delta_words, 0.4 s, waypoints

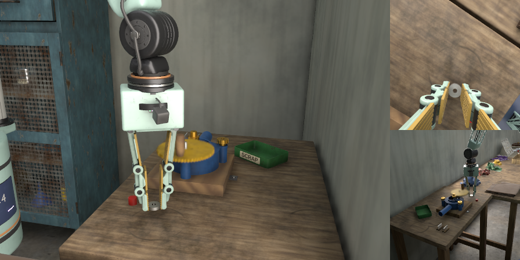R -87 362 675, -1 100 1, -98 -1 -21, 25. Base. Camera 407, 0 30 95, 100 -1 0

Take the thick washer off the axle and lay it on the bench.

R down 20 tipaway 0 close 25 B500500500
